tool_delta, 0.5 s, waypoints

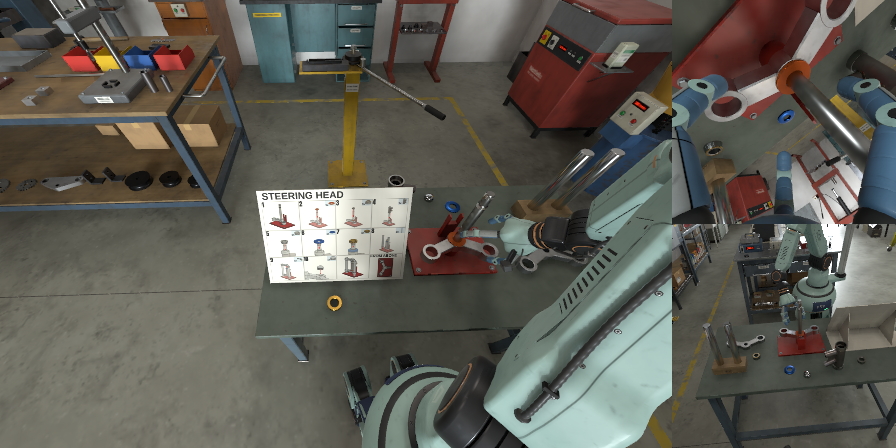R 421 585 376, -24 84 49, -36 -55 75, 110, tips 0 -65 147, 54 31 147, -54 31 147. Base. Camera 734, 0 81 59, 100 0 0

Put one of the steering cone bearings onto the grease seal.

R431442451515499521464t500515500i481489500m519489500 B500500500
